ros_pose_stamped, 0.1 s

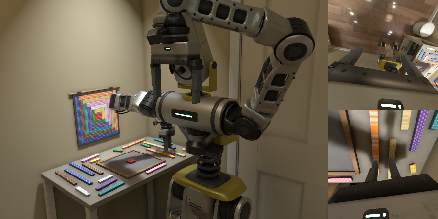R -273 -450 49, -6 -2 -100, -96 -27 7, 30. L 359 184 510, 0 0 -100, 0 -100 0, 110. Base. Camera 851 624 628, -70 -68 -22, -69 72 -3
right_pose: {position: {x: -0.2730, y: -0.4502, z: 0.0489}, orientation: {x: 0.797, y: -0.604, z: -0.021, w: 0.026}}
right_gripper: {position: 0.0296}
left_pose: {position: {x: 0.3590, y: 0.1837, z: 0.5103}, orientation: {x: 1.000, y: 0.000, z: 0.000, w: 0.001}}
left_gripper: {position: 0.1100}
base: {forward: 0.0000, left: 0.0000, turn_left: 0.000}

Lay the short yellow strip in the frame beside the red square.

right_pose: {position: {x: -0.3320, y: -0.4307, z: 0.0454}, orientation: {x: 0.817, y: -0.575, z: -0.026, w: 0.038}}
left_pose: {position: {x: 0.3589, y: 0.1837, z: 0.5103}, orientation: {x: 1.000, y: 0.000, z: 0.000, w: 0.000}}
